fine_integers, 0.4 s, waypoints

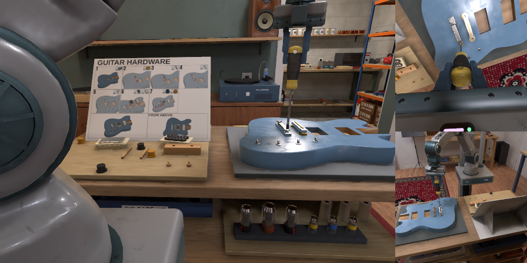R 531 -352 1119, 0 -1 -100, -29 -96 1, 31. Camera -96 -152 1134, 95 7 -31, 7 -100 -2
53064,-35185,111905,31015,-4515,-35,3111

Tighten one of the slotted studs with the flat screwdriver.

52729,-35421,111791,26073,-17365,-71,2173
